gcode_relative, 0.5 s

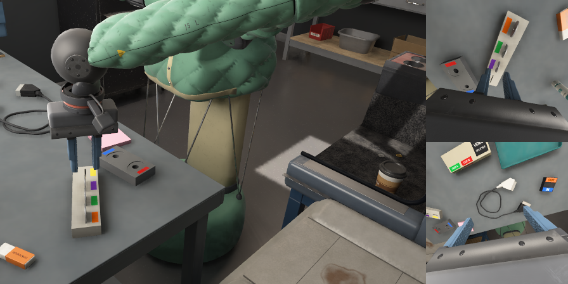R 695 61 239, 0 0 -100, 0 -100 0, 110. L 687 453 77, 2 -6 -100, 95 -32 3, 27. Camera 959 1038 503, -62 -60 -50, -73 68 9

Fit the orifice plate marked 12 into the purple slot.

T1 G91 G1 X-0.1 Y0.0 Z0.1
T2 G91 G1 X-0.4 Y9.2 Z2.3 A-7.2 B-1.3 C19.1 S34.9
